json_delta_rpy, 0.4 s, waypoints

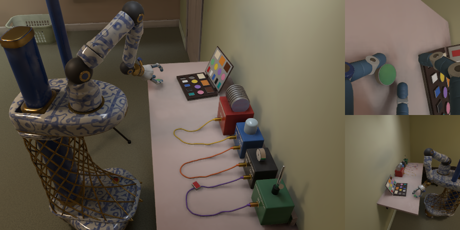R 316 440 42, 53 63 -56, 84 -35 41, 54, tips 0 -36 147, 31 17 147, -30 17 147. Base. Camera 573 -1028 1002, -9 76 -65, 99 12 0

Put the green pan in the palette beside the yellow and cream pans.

{"arm": {"position": {"x": 0.4, "y": -0.9, "z": -11.0}, "rotation": {"roll": 0.0, "pitch": -0.5, "yaw": 0.5}, "grip": 0.39, "thumb": {"thumb_x": 0.0, "thumb_y": 1.4, "thumb_z": 0.0}, "index": {"index_x": -1.3, "index_y": -0.5, "index_z": 0.0}, "middle": {"middle_x": 0.8, "middle_y": -0.4, "middle_z": 0.0}}}
